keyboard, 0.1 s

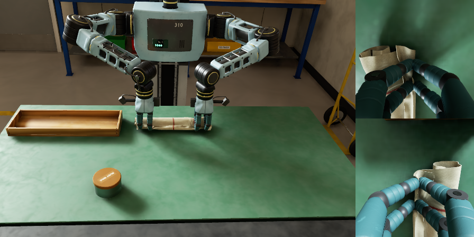R -96 681 959, 0 100 0, -4 0 100, 0, tips 19 -1 129, 19 11 133, -19 6 132, -19 -7 131. L 118 680 965, 0 100 0, 4 0 -100, 0, tips 19 2 131, 19 -7 132, -19 -8 132, -19 5 132. Base. Camera 706, 2 56 83, 100 -4 0

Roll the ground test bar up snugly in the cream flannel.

R> f1
